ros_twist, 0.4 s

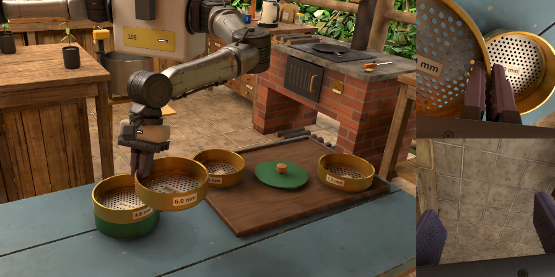R 519 -363 261, 2 1 -100, -32 -95 -2, 94. L 699 320 161, 30 1 -96, 2 -100 -1, 6. Base. Camera 1329 708 589, -84 -32 -43, -37 93 4

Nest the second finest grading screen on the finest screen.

right_twist: {linear: {x: 0.000, y: 0.000, z: 0.000}, angular: {x: 0.00, y: 0.00, z: 0.00}}
right_gripper: {position: 0.094}
left_twist: {linear: {x: -0.042, y: -0.220, z: -0.022}, angular: {x: 0.01, y: 0.01, z: -0.10}}
left_gripper: {position: 0.000}
cmd_vel: {linear: {x: 0.000, y: 0.000}, angular: {z: 0.000}}
